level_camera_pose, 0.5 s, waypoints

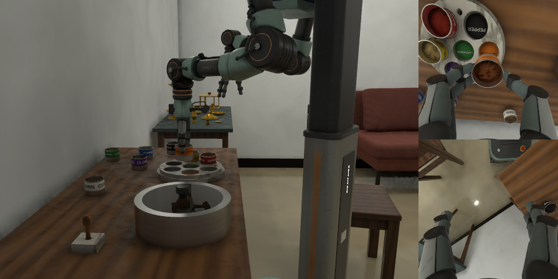R 97 139 1632, 0 100 0, -62 0 -78, 126, tips 0 -75 146, 12 74 147, -12 74 147. L -83 260 1115, -1 100 0, 2 0 -100, 45, tips 0 31 145, 12 -32 146, -12 -30 146. Base. Camera 373, 0 21 98, 100 1 0
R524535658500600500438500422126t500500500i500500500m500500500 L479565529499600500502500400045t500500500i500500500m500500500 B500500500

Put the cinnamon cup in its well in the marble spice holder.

L483570528500600500502500400030t500485496i500513497m500512497
